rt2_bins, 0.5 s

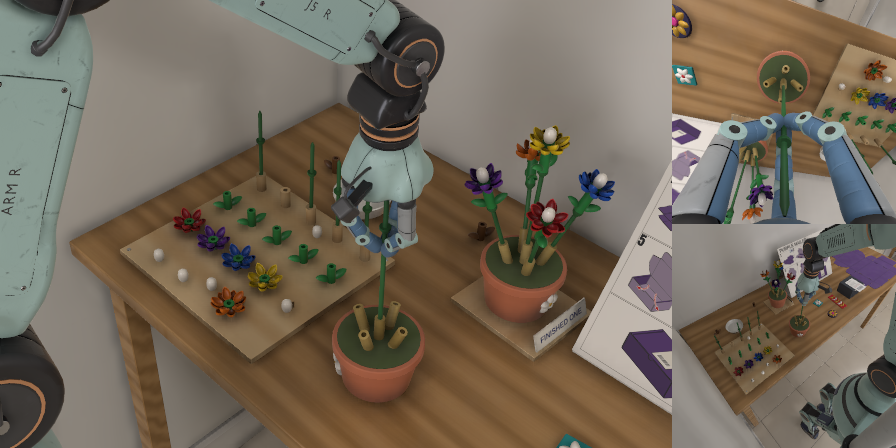R 409 -65 1013, 5 2 -100, 26 96 3, 0, tips 0 -8 146, 7 4 146, -7 4 146. Base. Camera -164 -546 1658, 55 54 -64, 71 -71 2

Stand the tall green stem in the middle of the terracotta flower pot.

0 129 128 108 128 128 128 254 128 125 130 131 130 130 126 129 130 128 128 128
